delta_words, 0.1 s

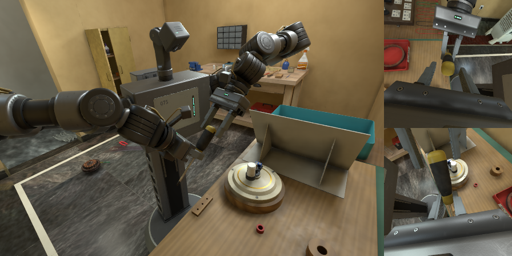R -10 330 446, 58 71 41, 57 0 -82, 23. L 40 272 482, -57 72 -39, -57 0 82, 56. Base. Camera 634, -3 48 88, 100 7 0

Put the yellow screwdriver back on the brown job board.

R up 1 away 1 tipaway 9 cw 12 tipleft 7 close 23 L right 21 up 27 away 15 tipnear 1 tipleft 1 B500500500
